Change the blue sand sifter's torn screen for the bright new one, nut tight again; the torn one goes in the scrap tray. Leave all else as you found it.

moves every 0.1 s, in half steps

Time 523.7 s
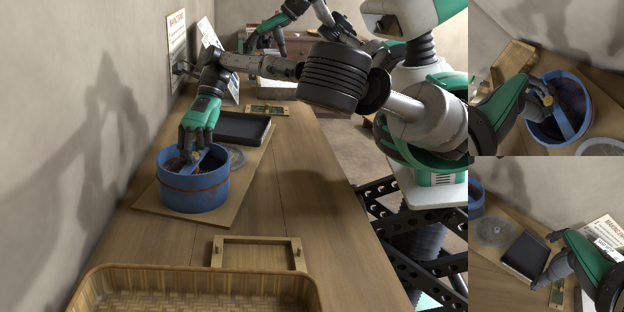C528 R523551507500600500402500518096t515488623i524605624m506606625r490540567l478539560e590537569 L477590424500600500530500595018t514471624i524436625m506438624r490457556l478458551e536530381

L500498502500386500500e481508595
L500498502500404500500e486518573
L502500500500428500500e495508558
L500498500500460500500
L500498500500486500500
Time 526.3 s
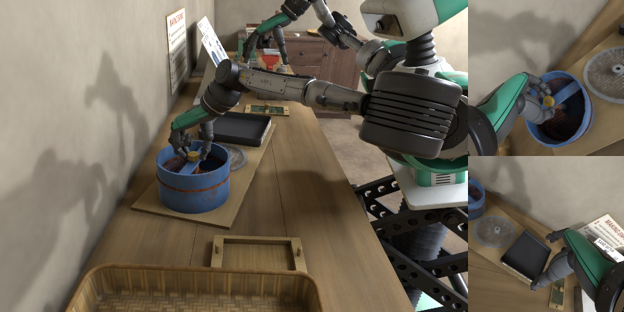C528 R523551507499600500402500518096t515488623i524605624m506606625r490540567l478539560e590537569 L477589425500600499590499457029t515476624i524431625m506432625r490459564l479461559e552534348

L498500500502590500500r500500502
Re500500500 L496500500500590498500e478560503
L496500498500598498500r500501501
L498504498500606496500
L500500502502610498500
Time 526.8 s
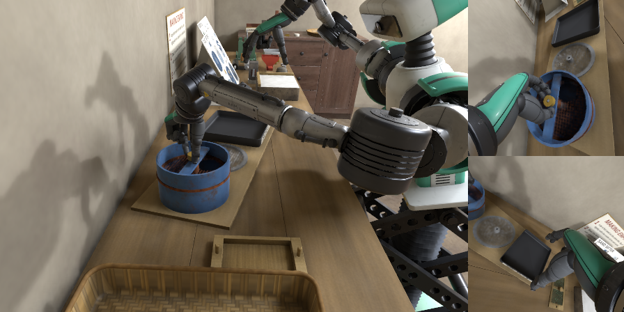C528 R523551507499600500402500518096t515488623i524605624m506606625r490540567l478539560e590537569 L476589424499600498524499403029t515476624i524431625m506431625r490460566l478461559e546546351

L502500504500612498500
L502500502500614498500
L504500504500614496500e444500623
L504502502498606496500
L504498502498592498500
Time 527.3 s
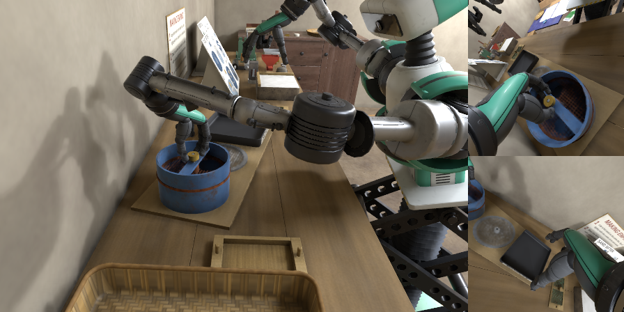C528 R523551507500600500402500518096t515488623i524605624m506606625r490540567l478539560e590537569 L476589425499600501437500422029t515476624i524431625m506431625r490460566l478461559e532549377

L504500502498558498500
hold
hold
L502500498
Lt500497500i500502500m500503500
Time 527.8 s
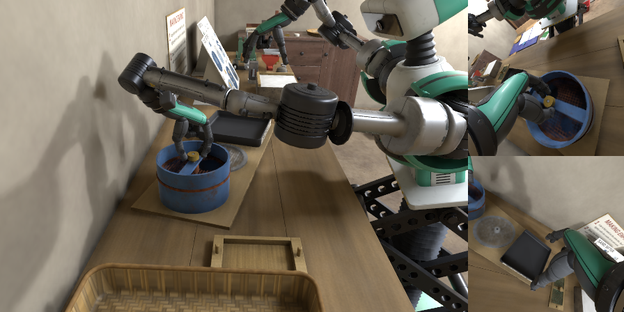C528 R523551507500600500402500518096t515488623i524605624m506606625r490540567l478539560e590537569 L476589425500600500414500448029t515476624i524431625m506431625r490460566l478461559e530549387

L502500500498498500500t500495500i500505500m500505500
L500500500498496500500
L500498500500494500500t500501500i499505500m500504500
L502498500500488500500t500498500i499500500m500501500
L502500500500474500500t501491498i499502499m500503499r500500498l500500499e506496464
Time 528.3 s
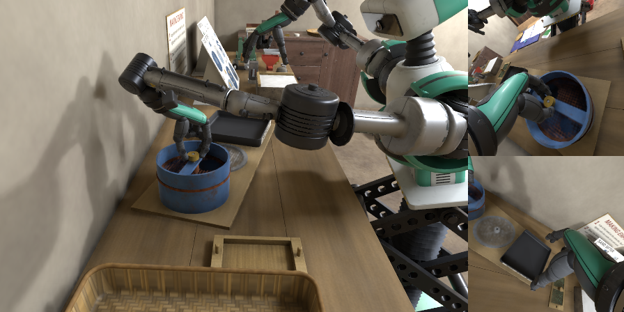C528 R523551507500600500402500518096t515488623i524605624m506606625r490540567l478539560e590537569 L476589425500600500416500445022t515474624i524436625m506437625r490460566l478461559e530549385

L500500500500456500500t502484496i499505498m500505497r500500497l501500497
L500498498502426500500t502482495i499506498m500506497
L500498498502400500500t503483495i499507498m500506497r500500497e544496382
L502496498502388500500i499508498m500506498r500500497l501500498
L502496498502386500500l501500498
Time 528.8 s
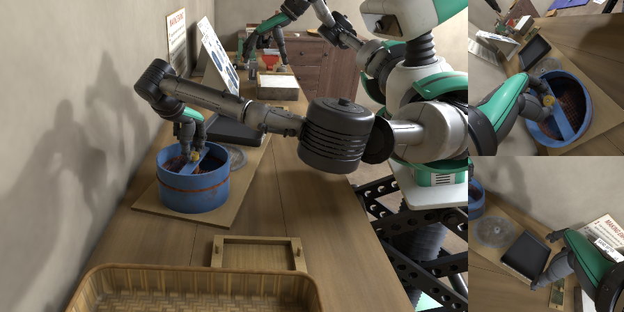C528 R523551507500600500402500518096t515488623i524605624m506606625r490540567l478539560e590537569 L476590425500600498464498407017t514470624i523436625m506438624r490460562l479461557e538548363

L502496498504386502500r500500497l500500498e563486409
L502496500504390502500l500500498
L504496500504396502500
L504496500502402502500r500499498l500499498
L502496502502404500500
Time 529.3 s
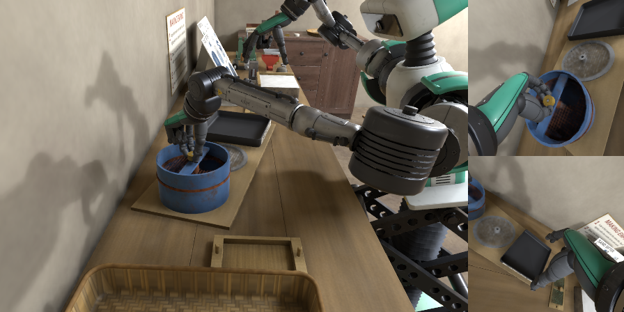C528 R523551507500600500402500518096t515488623i524605624m506606625r490540567l478539560e590537569 L476590424500600499565499424017t513470624i524436625m506438625r490460559l479460553e551544347

L502496502502404500500e508464504
L504496502500402502500t504485496r500499498l500499499
L504498502498396502500
L502498502500390500500
L502498504500386500500r500498499l500499499e458460576
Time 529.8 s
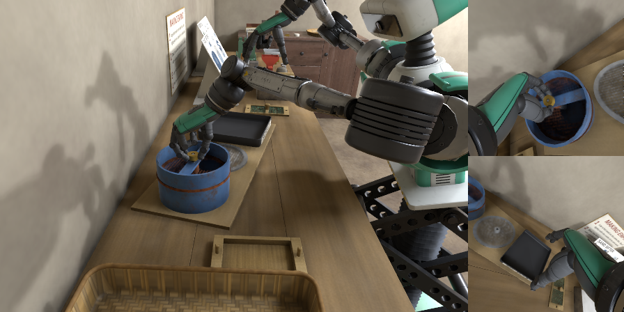C528 R523551507500600500402500518096t515488623i524605624m506606625r490540567l478539560e590537569 L477590424501600500600499506017t513470624i524436625m506438625r490459556l478459552e548535353

L502498504498384502500
L502498504498384502500e455474600
L500498502498386500500
L500498502498386498500e463500600
L502498502498386498500e471500601
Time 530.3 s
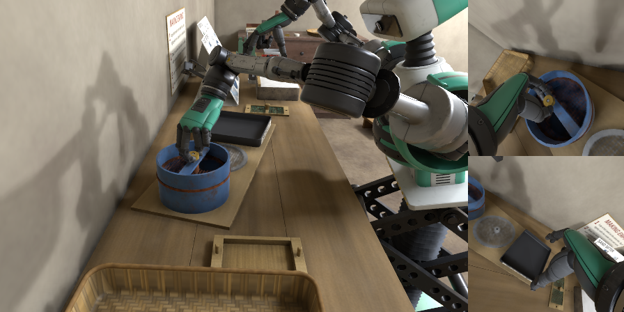C528 R523551507499600500402500518096t515488623i524605624m506606625r490540567l478539560e590537569 L477589424500600500546500589017t514470624i523436625m506438625r490457556l478458551e537530377

L502500502498384500500t505485495e481496603
L500498502500390500500e485504593
L500498502500408500500e492510572
L500498500500432500500e495506556
L500498500500464500500
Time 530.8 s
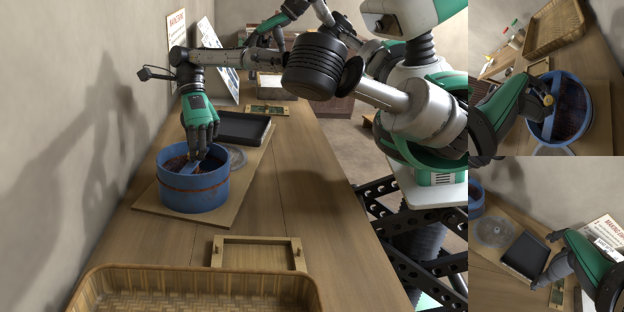C528 R523551507499600500402500518096t515488623i524605624m506606625r490540567l478539560e590537569 L477589425500600500460500592017t515470624i524436625m506439624r490457556l478458551e533531398

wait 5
L500496498
hold
Lt502485496i499509497
hold
hold
Lt502489497i499506498m500504498
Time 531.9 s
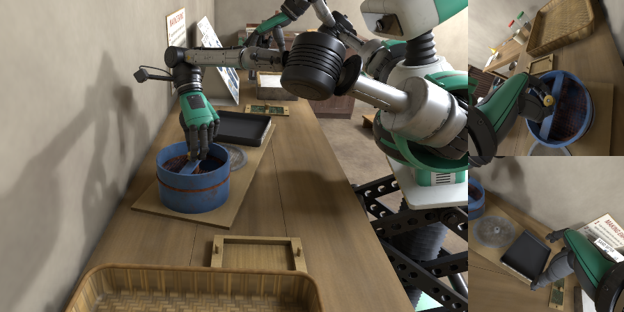C528 R523551507500600500402500518096t515488623i524605624m506606625r490540567l478539560e590537569 L477589425500600500456500590017t515470624i524437625m506439624r490457556l478458551e533531399

L500498500500504500500t501497500i500502500m500501500
L500498500500514500500t500501500i500499500m500499500
L500498498500530502500t500501500i500498500m500498500
L500498498500562502500t500502500i500498500m500498500e516466463
L500498498500594500500t500502500i500498500m500497500
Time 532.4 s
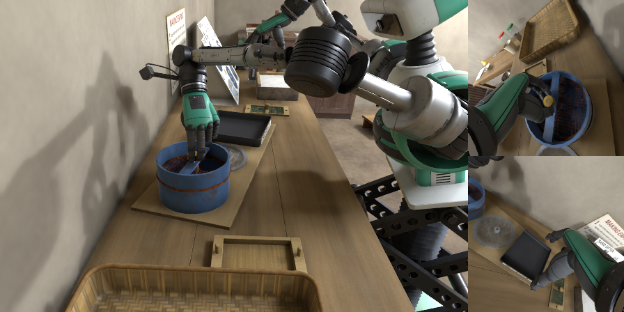C528 R523551507500600500402500518096t515488623i524605624m506606625r490540567l478539560e590537569 L477589425499600500479500598022t515473624i524434625m506437625r490457556l478458551e535528395

L500498498498610500500t500503500i500497500m500497500e527458431
L500496500498614500500t500503499i500498500m500497500
L502498500498614500500t500501499i500499500m500499500
L500500500500614500500m500498500r500502504l501502504e529512393
L500500498500612500500t500500501m500498500r500501504l500501503
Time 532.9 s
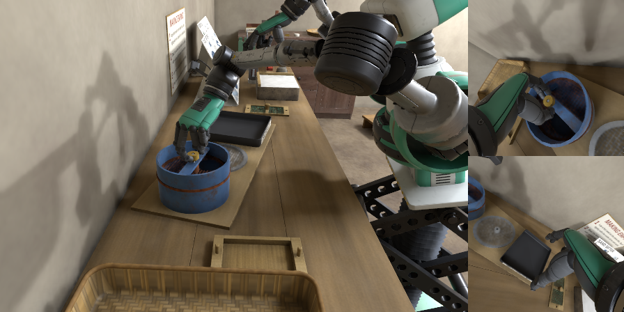C528 R523551507500600500402500518096t515488623i524605624m506606625r490540567l478539560e590537569 L477589424500600499566501575028t515476624i524432625m506434625r490457556l478458551e543522373

L500500498500612500500i500499500r500502507l501502506
L500498498500612500500l500501503e543534404
L498498498500612500500m500499500r499500504l500500503
L498498498502606500500r500500502l500500502
L498500498502598498500r500500502e518542457
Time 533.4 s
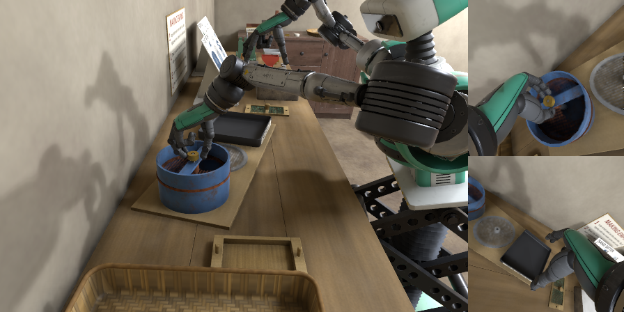C528 R523551507499600500402499518096t515488623i524605624m506606625r490540567l478539560e590537569 L477589425500600499596500473030t515476625i524431625m506431625r490459564l478460557e552532350

L496500498502592498500r500500502
L496500500502590500500r500500502l500500501e493546488
Re500500500 L498502500502592500500e476564501
L498502498500598498500e463562520
L498502498500604496500l501501501
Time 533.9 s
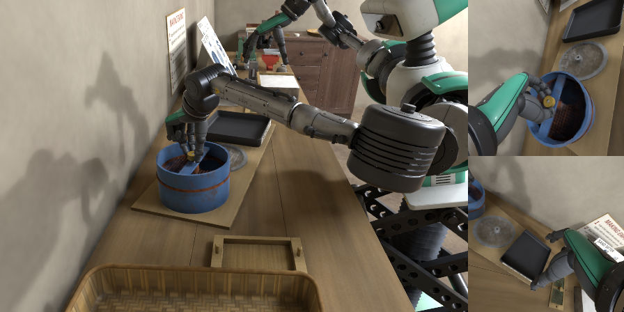C528 R523551507499600500402500518096t515488623i524605624m506606625r490540567l478539560e590537569 L476589424499600498542499409030t515476625i524431625m506431625r490459566l478460559e548545349

L500502502500610496500
L502500504500612496500
L502500504500614498500e439506605
L502502504500614496500e446496623
L502502502500606496500
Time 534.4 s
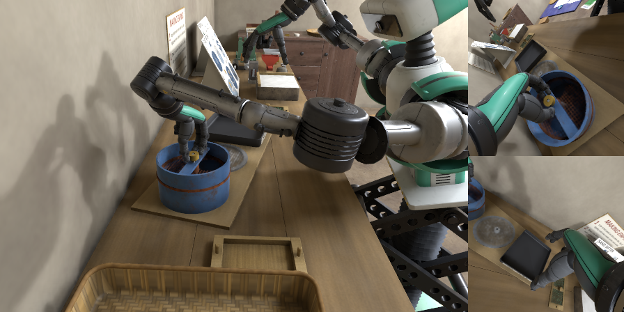C528 R523551507499600500402499518096t515488623i524605624m506606625r490540567l478539560e590537569 L476589425499600500445499417030t515476625i524431625m506431625r490459566l479461560e534549371

L504500502498592498500
L504498502498556498500
L504498502498522498500
L504500498498504498500
L502500498
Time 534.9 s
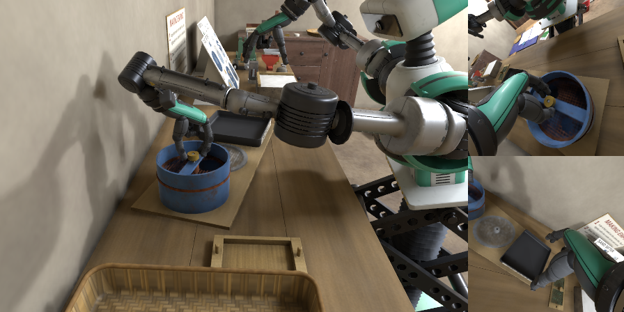C528 R523551507500600500402500518096t515488623i524605624m506606625r490540567l478539560e590537569 L476589425500600500414500448030t515476625i524431625m506431625r490459566l479461560e530549387

hold
hold
hold
hold
L500500500500498500500t500493499i500505500m500504500
L500500500500496500500
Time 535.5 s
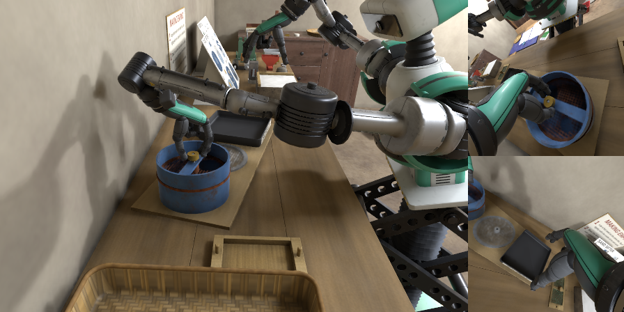C528 R523551507500600500402500518096t515488623i524605624m506606625r490540567l478539560e590537569 L476589425500600500415500448030t515476625i524431625m506431625r490459566l479461560e529549387

L502500500500494500500t500494500i500505500
L502500500500488500500t500501500i500504500m500504500
L502498500500474500500t501496499i499501500m500501500r500500499e506494466
L500498500500456500500t501489497i499504499m500503499r500500497l500500498
L500498498500426500500t502482495i499505498m500504498
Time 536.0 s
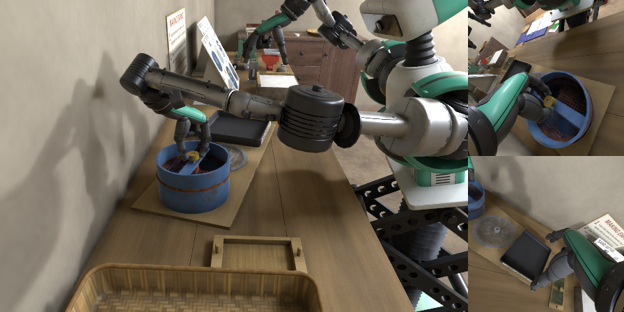C528 R523551507500600500402500518096t515488623i524605624m506606625r490540567l478539560e590537569 L476589425500600499427499432021t514473624i524436625m506436625r490459565l479461559e531548380

L500498498502400500500t503482495i499507498m500505498r500500497l501500497e542498382
L500498498502388502500r500500497l501499497
L502496498502386502500i499509498m499506498
L502496500504386502500r500500497l500500498e563486409
L502498500504390502500r500500497l500500498
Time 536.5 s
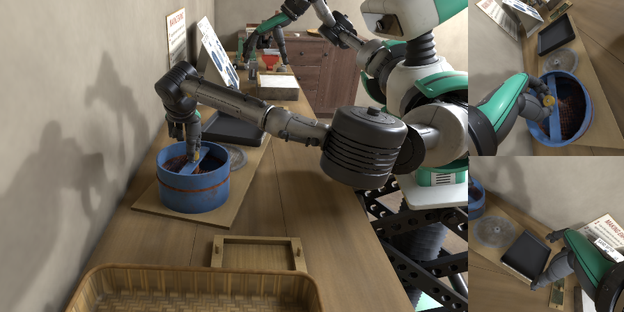C528 R523551507500600500402500518096t515488623i524605624m506606625r490540567l478539560e590537569 L476589424500600498515498401019t513471624i524437625m506437624r490459561l479460555e544547353

L502496500504396502500
L502496500502402502500r500499497l500499498
L502498502502404500500e521470489
L502498502502404500500
L502498502500402502500t505484496i498509497r499499498l500499498
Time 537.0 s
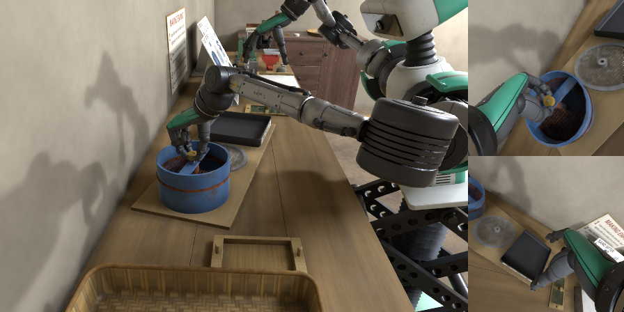C528 R523551507500600500402500518096t515488623i524605624m506606625r490540567l478539560e590537569 L477589424501600500582499443018t513470624i524437626m505437624r491459558l479460553e552540347

L502498502498396502500e478460541
L502498502500390500500
L502498502500386500500e458456580
L500498502498384500500
L500498502498384502500
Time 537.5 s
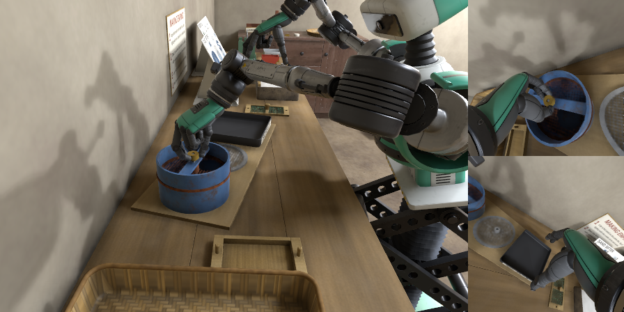C528 R523551507499600500402499518096t515488623i524605624m506606625r490540567l478539560e590537569 L477589424501600501589499546018t514470624i524436625m505437624r490458556l478459551e543531362

L500498502498386500500e457490602
L500498502498386500500
L500500502498386500500e471498605
L500500502498384500500e479502601
Re496504500 L500498502500390500500e485506593
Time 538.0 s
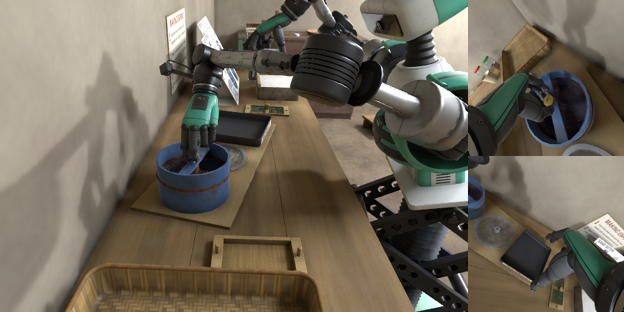C528 R523551507500600500402500518096t515488623i524605624m506606625r490540567l478539560e590537569 L477589425500600500505500600018t515470624i524436625m505438624r490458556l478459551e535530387

L500498502500408500500e490512572
L500498500500432500500e495506558
L500494500500464500500t501484495m501504498r500499500l500499500
L500490500500488500500
Lt501487496i498509497m501503499
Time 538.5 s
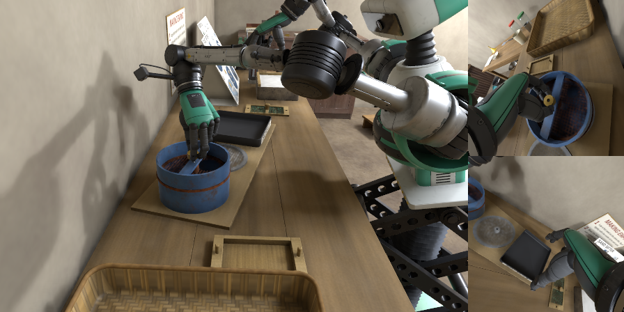C528 R523551507500600500402500518096t515488623i524605624m506606625r490540567l478539560e590537569 L477588425500600500455500590018t515470624i524436626m506438624r490458556l478458551e533531399

L500496500t500490497i498508497m500502499
hold
hold
L502490500500518500500t501489497e508480496
L504478498500536500500e515466483
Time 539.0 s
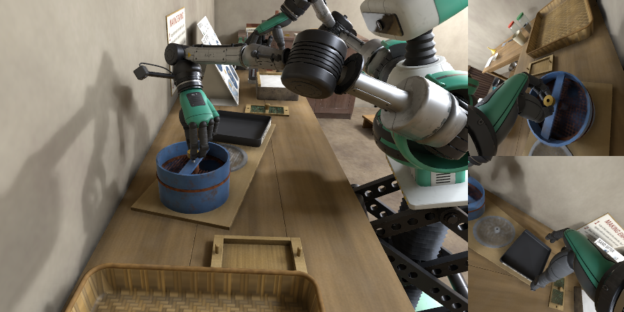C528 R523551507500600500402500518096t515488623i524605624m506606625r490540567l478539560e590537569 L477588425500600500457500590019t515471624i523436625m506438624r490457556l478458551e534529399

L514462495500538500500t501488497i499508498
L531454488500530500500t501486496i499509498m500504499
L557468477500524500500t501485496
L582492468500520500500t501484496i499510497m500505499
L594506465500516500500m500505498e536470420
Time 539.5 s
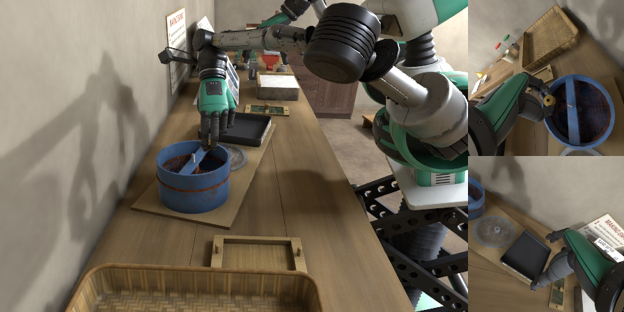C528 R523551507500600500402500518096t515488623i524605624m506606625r490540567l478539560e590537569 L488580421499600500486500599018t514470624i524436626m506437625r490457556l478458551e541519384

L596508463498516498500e540476422
L594512463498518498500e540486426
L590522466500518498500e535496432
L573548472500512498500
L551574479500506498500
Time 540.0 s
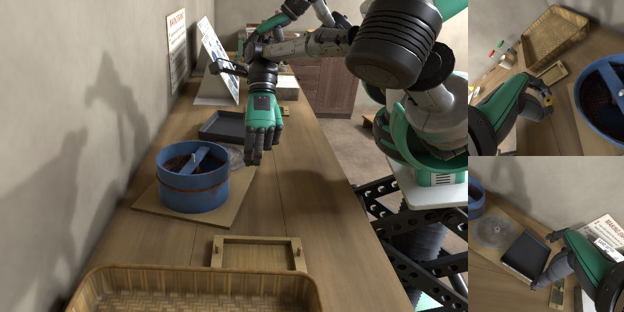C528 R523551507499600500402500518096t515488623i524605624m506606625r490540567l478539560e590537569 L512586412499600500502500600018t514470624i524436625m506438624r490457556l478458551e550516366

L527594487
L508596496
L502588500e473524519
L502572500
L500548500
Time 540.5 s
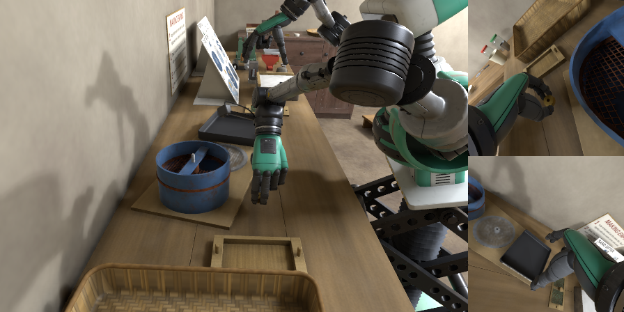C528 R523551507500600500402500518096t515488623i524605624m506606625r490540567l478539560e590537569 L515609410500600500502500600018t514470624i524436625m506438624r490457556l478458551e544523367

L500528500
L500518500
L502514500t502490497i498508497m500502499
L500508500
L500502500500502500500
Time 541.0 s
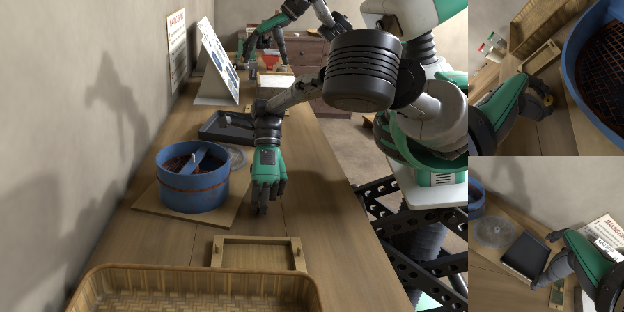C528 R523551507500600500402500518096t515488623i524605624m506606625r490540567l478539560e590537569 L515615410500600500502500600019t514470624i524436625m506437624r490457556l478458551e543526368

Lt502488497m500504499
Lt502486496i498510497
Rt500503501i500494501m500497500 Lt502489497i499508498
Rt500508501i500489501m500492500 L500500500t501496499i500503499m500501499
Rt500512501i500486501m500488500 L500498500t500501500i500499500m500499500
Rt500511501i500488500m500488500 L500496500t500502500m500498500
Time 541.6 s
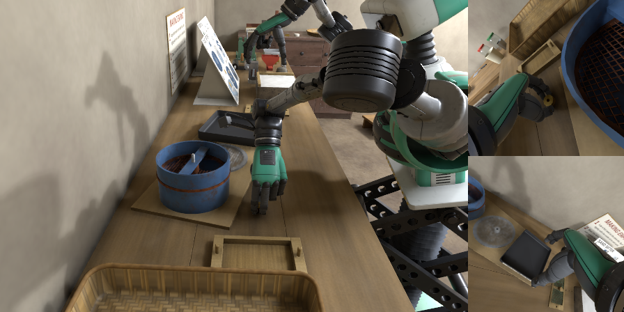C528 R523551507500600500402500518086t515495624i524594626m506599625r490540567l478539560e590537569 L515615410500600500503500600020t515471624i524435625m506437624r490457556l478458551e543526368

Rt500511500i500489500m500488500 L500492500t500502500i500498500m500498500
Rt500512500i500489500m500488500 L500474500t500502500i500498500m500497500
Rt500511500i500489500m500488500 L500452500t500505500i500494500m500494500r500501501l500501501
Rt500511500i500489500m500488500 L502424500t500506500i500494500m500493501r500503503l500500503
Rt500510500i500495500m500489500 L500404500r500502506l500501504e531466486
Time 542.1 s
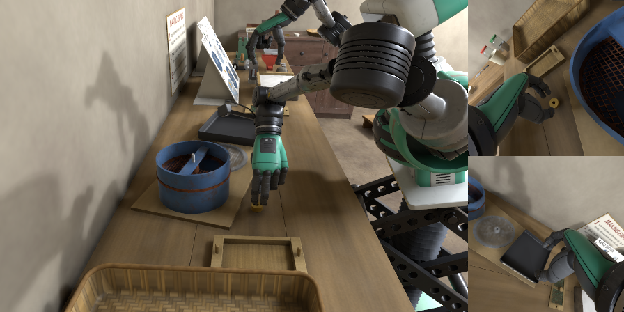C528 R523551507500600500402500518052t515512625i524577626m506580625r490540567l478539560e590537569 L515605410500600500503500600031t514477624i524430625m506431625r490459557l478458552e546523366

Rt500509500i500496500m500495500 L496392502r500501504l501502506e532462492
Rt500503500i500498500m500496500 L488396505498504500500t501501500m500499500r500500503e528464497
Rt500499500i500499500m500499500 L475420511498526500500m500499500r500500502l500501502
Rt500507499i500495499m500494499r500500498l501500499 L465448514500550500500r500500502l500500502
Rt500502500i500499500m500499500r500500499l501500500 L457472516500568500500r500500502
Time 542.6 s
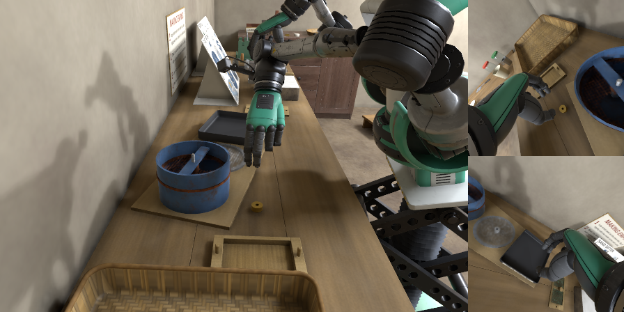C528 R523551507500600500402500518039t515519625i524573625m506573625r490540566l479539560e590537569 L510582412500600500521500598036t515479624i524428625m506428625r490460563l478460558e552516364

Rt500508499i500496499m500497499r500500499l500500499 L451486520498576500500r500500502
Rt500498500i500502500m500502500r500500501l500500501 L447494519498580500500r500500502e499528470
L445498523500582502500r500500502l501501501e496546460
L443500523502580502500e496550458
L441502521500580502500e502542464
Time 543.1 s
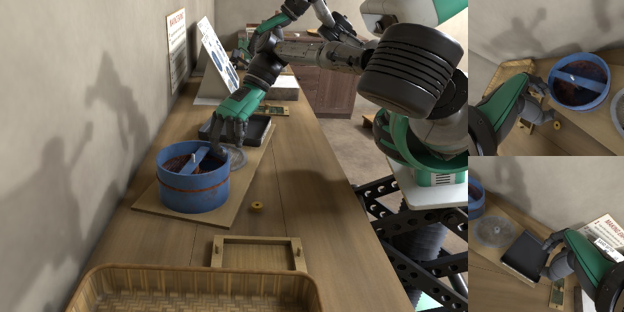C528 R523551507500600500402500518036t515521624i524572625m506572625r490540567l479539560e590537569 L496580418501600500580500560036t515479624i524428625m506427625r490460566l479461560e552524356

L441500521500580502500e508532466
L441502523500582502500e505532472
L441498523502580502500e503528478
L445500521502576500500e499526486
L455502516502560502500
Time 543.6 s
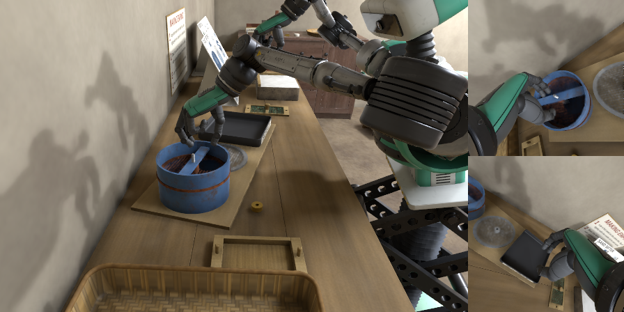C528 R523551507499600500402500518037t515521624i524573625m506572625r490540567l479539560e590537569 L481580423501600499600499492036t515479624i524428625m506427625r490460566l479461560e553531350

L469502512502544502500
L484500507502524502500
hold
hold
hold
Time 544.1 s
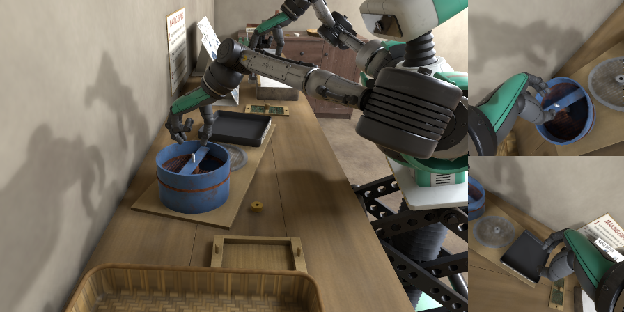C528 R523551507499600500402499518037t515521624i524573625m506572625r490540567l479539560e590537569 L476580425500600499596500472036t515479624i524428625m506427625r490460566l479461560e552533350

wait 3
L502500500
hold
hold
L500500500
hold
L500512500
L500534498
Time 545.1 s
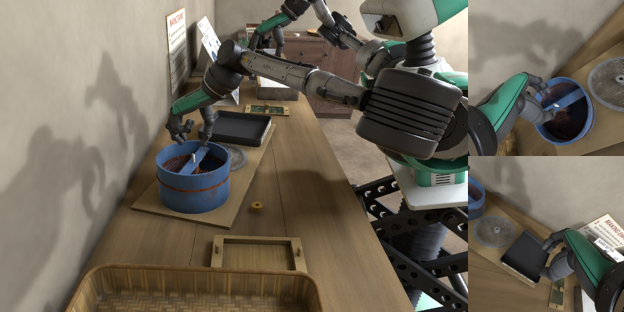C528 R523551507500600500402500518037t515521624i524573625m506572625r490540567l479539560e590537569 L476581425500600500596500472036t515479624i524428625m506427625r490460566l479461560e552533350

L498548496
L498548496
L500542498e496510500
L502536500e498504500
L500524500
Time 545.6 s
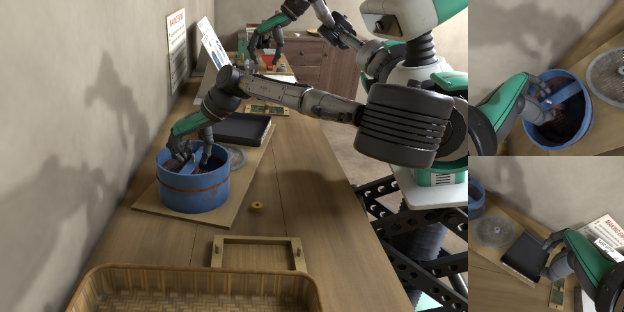C528 R523551507500600500402500518037t515521624i524573625m506572625r490540567l479539560e590537569 L476593424500600500596500472036t515479624i524428625m506427625r490460566l479461560e551537349

L500512500
hold
hold
hold
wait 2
L500496500
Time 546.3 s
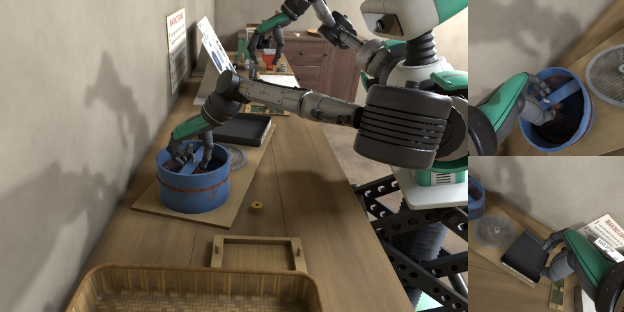C528 R523551507500600500402500518037t515521624i524573625m506572625r490540567l479539560e590537569 L476595424500600500596500472036t515479624i524428625m506427625r490460566l479461560e551537349

hold
hold
hold
Lt500495500i500505500m500505500
Lt500489500i500511500m500511500
Lt500488500i500511500m500512500
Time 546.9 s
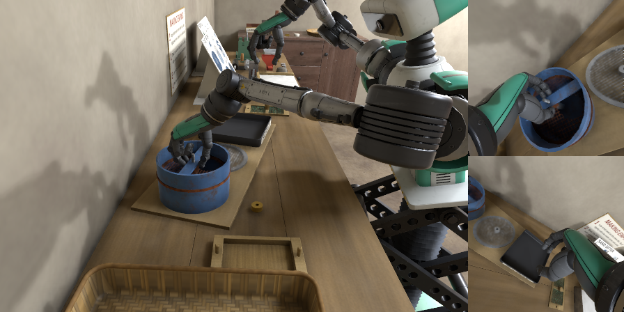C528 R523551507500600500402500518037t515521624i524573625m506572625r490540567l479539560e590537569 L476594424500600500596500472024t515473625i524435625m506434625r490460566l479461560e551537349

Lt500495499i499502499m500502499l500500499
Lt501489497i499502499m500502498r500500498l500500498
Lt502481493i498506497m499506496r500500497l501500497
R495504490 L500496500i499507498
R482510469500498500500 L500490500t502481494i499510497m499510497r500500497l501499497
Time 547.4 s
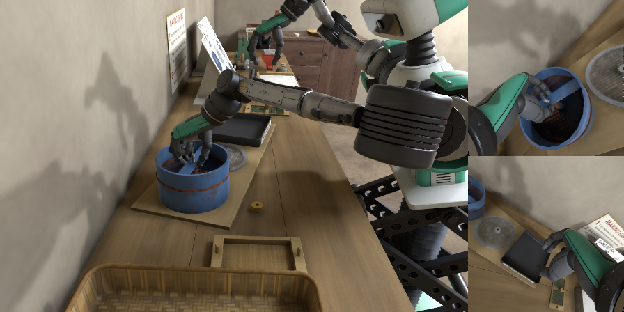C528 R522552505500600500402500518037t515521624i524573625m506572625r490540567l479539560e589537568 L476594424500600500596500472019t515469624i523435625m506435624r490460563l479461557e551537349

R469518444500496500500 L500478500r500500497
R460522424500496500500 L500462500t501482494l500500498
R454526416500496500500 L502448500r500500497l500500498
R452528412500496500500 L502436500m500509496l500500498
R450528411500494502500e439490435 L501432488
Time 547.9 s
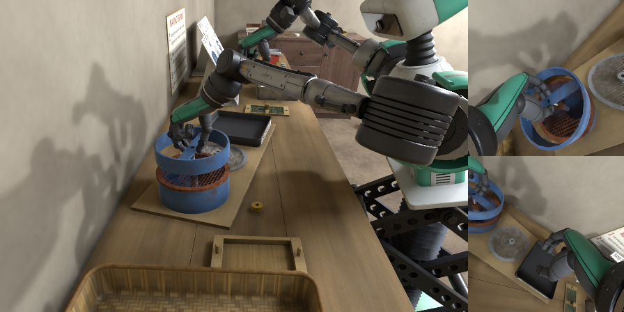C528 R511558484500600500401500514037t515521624i524573625m506572625r490540567l479539560e573535556 L476583424499600500596500472019t515470624i524436625m506436625r490460559l479460554e552535349

R450528411 L500432464r500499498l500499498e521486487
R450528411500496502500 L497448434e531498472
R452526410498494502500 L494468410e538518458
R452528410498494502500 L495490396r500499499l500499499e540532454
R450528411500496502500 L493496394e538532460
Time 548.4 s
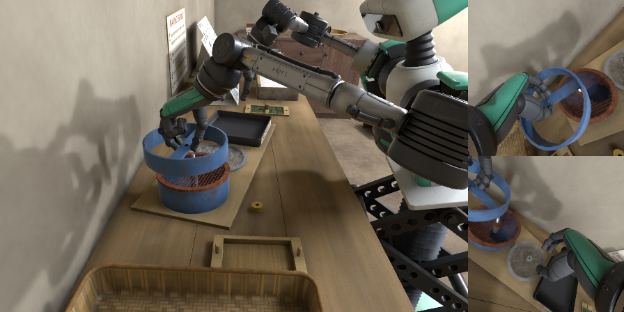C528 R497566461500600500400500510037t515521624i524573625m506572625r490540567l479539560e560534537 L475574403500600500596500472019t515470624i524436625m506436625r490459557l478459552e560537341

R448528411500496502500 L493494396e540528464
R450528411500494502500 L495494396r499499499l500499499
R450528413498494502500 L495494396
R450528411498496502500 L495496396
R450528413500496502500 L493494398
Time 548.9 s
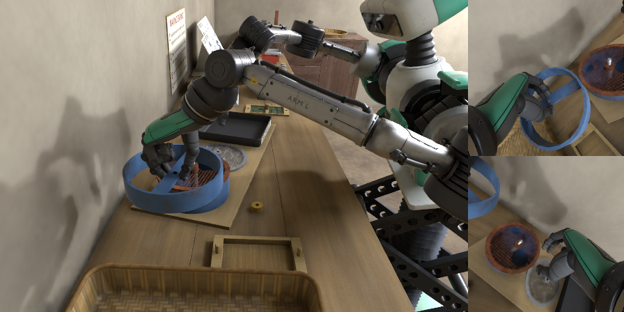C528 R485573440501600500400501506037t515521624i524573625m506572625r490540567l479539560e551538512 L474574378500600500596500472019t515470624i524436625m506436625r490458556l478458551e570545333

R452528414500494502500 L495494400
R461534430 L496494412
R476540457 L497494434
R489534481 L498494462
R496516498 L501494488
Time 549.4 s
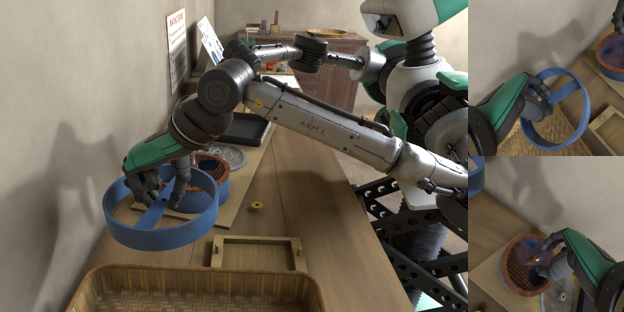C528 R477583424500600500400500503037t515521624i524573625m506572625r490540567l479539560e551544493 L472574358500600500596500472019t515470624i524436625m506436625r490458556l478458551e573549330

R500502502e502494504
hold
hold
hold
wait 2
L502494502
